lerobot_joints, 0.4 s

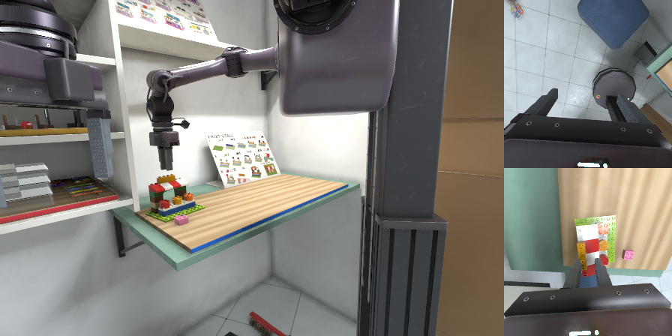R joints 99 34 -113 81 -73 10 75, 554 -211 174, 1 0 -100, -88 47 0, 24. L joints -8 114 5 130 -71 16 135, 348 351 259, 0 0 -100, 0 -100 0, 110. Torso joints 803. Base. Camera 100 560 308, 19 -97 -17, -98 -19 -4
{"right_j1.pos": 99.0, "right_j2.pos": 34.5, "right_j3.pos": -113.2, "right_j4.pos": 81.3, "right_j5.pos": -72.6, "right_j6.pos": 9.7, "right_j7.pos": 74.7, "right_grip.pos": 22, "left_j1.pos": -8.3, "left_j2.pos": 114.3, "left_j3.pos": 5.1, "left_j4.pos": 129.9, "left_j5.pos": -71.1, "left_j6.pos": 15.7, "left_j7.pos": 135.5, "left_grip.pos": 100, "t1.pos": 803.1, "forward.pos": 0.0, "left.pos": 0.0, "turn_left.pos": 0.0}

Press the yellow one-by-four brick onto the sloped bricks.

{"right_j1.pos": 107.6, "right_j2.pos": 34.3, "right_j3.pos": -116.6, "right_j4.pos": 96.6, "right_j5.pos": -71.9, "right_j6.pos": 12.4, "right_j7.pos": 88.6, "right_grip.pos": 64, "left_j1.pos": -8.6, "left_j2.pos": 114.4, "left_j3.pos": 5.3, "left_j4.pos": 129.8, "left_j5.pos": -71.0, "left_j6.pos": 15.8, "left_j7.pos": 135.5, "left_grip.pos": 100, "t1.pos": 803.0, "forward.pos": -0.1, "left.pos": 0.0, "turn_left.pos": 0.0}
